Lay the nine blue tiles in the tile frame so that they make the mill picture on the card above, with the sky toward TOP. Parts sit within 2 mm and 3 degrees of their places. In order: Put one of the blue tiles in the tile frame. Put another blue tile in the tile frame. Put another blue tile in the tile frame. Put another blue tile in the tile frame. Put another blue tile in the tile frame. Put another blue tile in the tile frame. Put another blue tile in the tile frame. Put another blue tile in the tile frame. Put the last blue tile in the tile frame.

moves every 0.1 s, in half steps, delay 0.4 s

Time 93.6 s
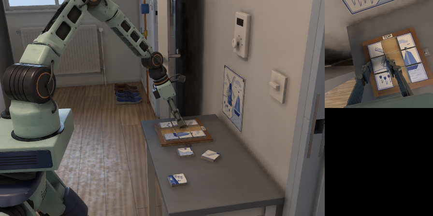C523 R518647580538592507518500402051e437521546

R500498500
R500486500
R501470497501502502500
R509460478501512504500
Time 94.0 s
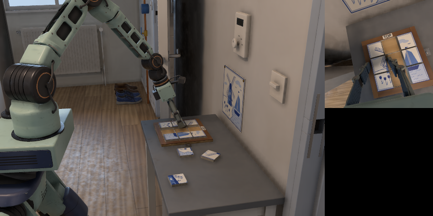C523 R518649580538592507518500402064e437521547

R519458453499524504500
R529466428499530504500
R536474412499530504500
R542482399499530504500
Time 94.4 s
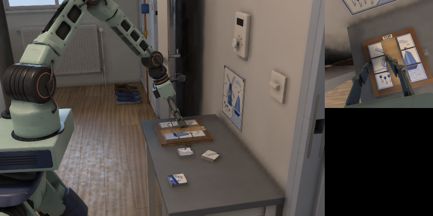C523 R518645580537592507517500402064e436520545

R542490399501530502500
R542496399501530502500
R540500400499530503500
R541506398498532501500
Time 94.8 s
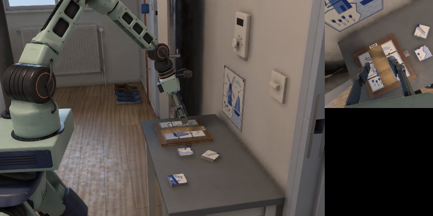C523 R524638565535594500497501400064e438515540

R540512405498530501500
R538518407498530501500e537522497
R534524419497530499500
R525530435497532497500
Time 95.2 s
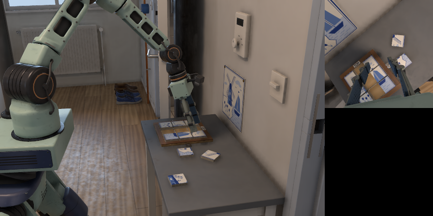C523 R533636542532594492474501403064e445513535

R515530460499528498500
R506518483499516498500
hold
hold
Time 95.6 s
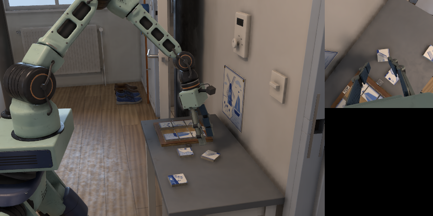C523 R541640522529594484452500412064e453518534

hold
R503512497
R507524495
R505528496
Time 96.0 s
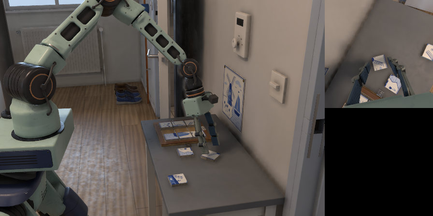C523 R543644516528594480441500419064e456522536

R502522499
R500510500
hold
hold
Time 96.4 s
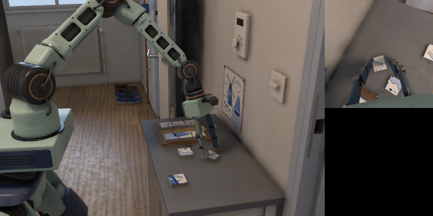C523 R543647516528594480441500419064e457524536

R500500500500500500482
hold
hold
hold
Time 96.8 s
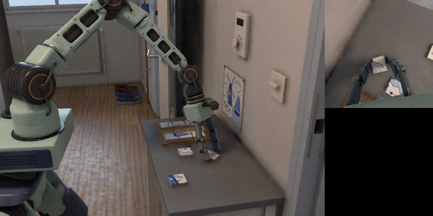C523 R543650516528594480441500419064e459525536

hold
hold
R500498500500500500490
R500484500500500500490
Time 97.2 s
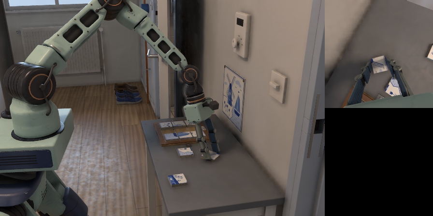C523 R543650516528594480441500419051e459525536

R501470502500498500490
R500472506500484500500
R498480511500470500500
R498482518500464500500
R496480523500464500500
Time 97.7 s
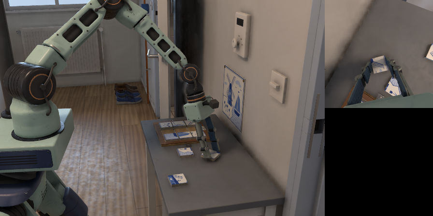C523 R543648516528594480441500419051e458525536

R495484527501464502500
R496486529501462502500
R496488529502462499500
R494490530502464499500
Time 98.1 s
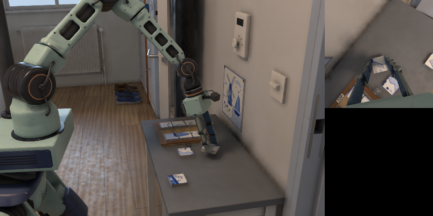C523 R543643519532594486460500408051e457518531

R495492532500464500500
R495492532501464502500
R494494530503464501500
R496492529502462499500
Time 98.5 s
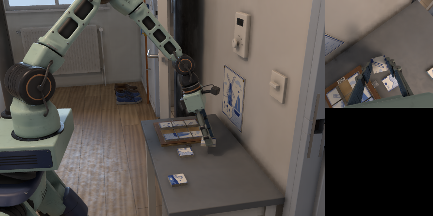C523 R542640525534594496487500401051e457513524

R494494530502464499500
R493496532501464502500
R495494532501464502500
R495494532502464499500
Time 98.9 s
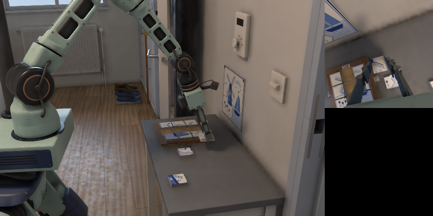C523 R541639532534594505515500401051e458509517

R494496530502464499500
R494496530502462499500
R495498532503464501500
R495498532503464501500
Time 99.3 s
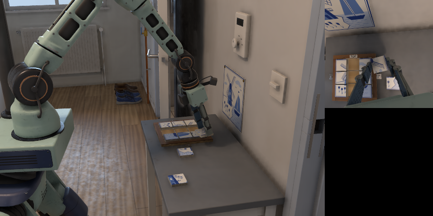C523 R540638539531594514542500409051e461508510

R495498532500464500500
R494500530500464500500
R494500530502464499500
R494500530502464499500
